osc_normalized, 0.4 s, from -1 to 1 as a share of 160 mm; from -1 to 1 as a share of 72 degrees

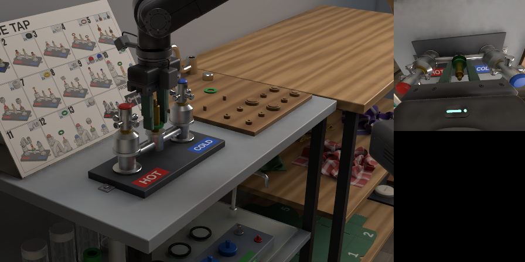R 167 608 90, 0 0 -100, 69 -73 1, 33. Base. Camera -925 768 546, 89 -20 -40, -21 -98 1

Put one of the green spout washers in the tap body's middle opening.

[0.000, -0.001, -0.060, 0.001, 0.005, 0.000, 0.22, 0.000, 0.000, 0.000]
